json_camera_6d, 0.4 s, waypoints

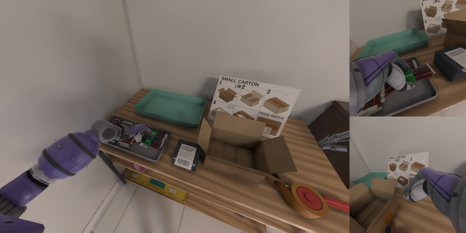R 543 102 423, -70 32 64, 22 -76 62, 0, tips 15 41 124, 21 51 126, 4 50 125, -12 51 122. L -136 128 595, 37 75 54, -34 66 -67, 34, tips 15 -23 124, 23 -72 125, 7 -72 125, -10 -42 56. Base. Head 9 43. Camera 577, 0 -74 -68
{"right": {"position": [0.543, 0.102, 0.423], "rotation": [-0.675, -0.574, -0.464, 0.218, -0.756, 0.617], "gripper": 0.000, "thumb": [0.015, 0.041, 0.124], "index": [0.021, 0.051, 0.126], "middle": [0.004, 0.050, 0.125], "ring": [-0.012, 0.051, 0.122]}, "left": {"position": [-0.136, 0.128, 0.595], "rotation": [0.863, -0.065, -0.501, -0.341, 0.656, -0.673], "gripper": 0.034, "thumb": [0.015, -0.023, 0.124], "index": [0.023, -0.072, 0.125], "middle": [0.007, -0.072, 0.125], "ring": [-0.010, -0.042, 0.056]}, "base": [0.000, 0.000, 0.000], "head": [0.154, 0.742]}

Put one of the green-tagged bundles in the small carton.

{"right": {"position": [0.544, 0.102, 0.423], "rotation": [-0.670, -0.580, -0.464, 0.221, -0.752, 0.621], "gripper": 0.000, "thumb": [0.015, 0.043, 0.122], "index": [0.021, 0.047, 0.124], "middle": [0.004, 0.049, 0.124], "ring": [-0.012, 0.051, 0.122]}, "left": {"position": [-0.046, 0.063, 0.562], "rotation": [0.857, -0.061, -0.511, -0.350, 0.659, -0.666], "gripper": 0.020, "thumb": [0.020, -0.065, 0.106], "index": [0.021, -0.048, 0.118], "middle": [0.006, -0.051, 0.117], "ring": [-0.011, -0.043, 0.055]}, "base": [0.000, 0.000, 0.000], "head": [0.154, 0.742]}
